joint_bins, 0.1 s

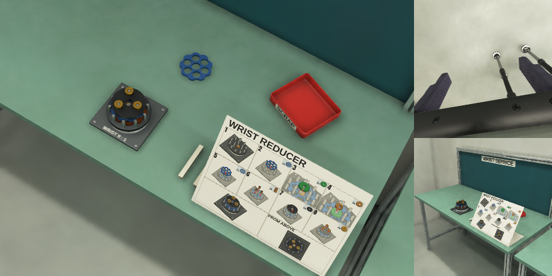R joints -99 104 65 126 64 101 156, 531 190 186, 1 0 -100, -14 -99 0, 110. Torso joints 595. Base. Camera 229 -496 1791, 46 14 -88, 42 -90 7

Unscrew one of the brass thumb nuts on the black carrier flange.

128 128 128 128 128 128 128 255 128 147 124 127
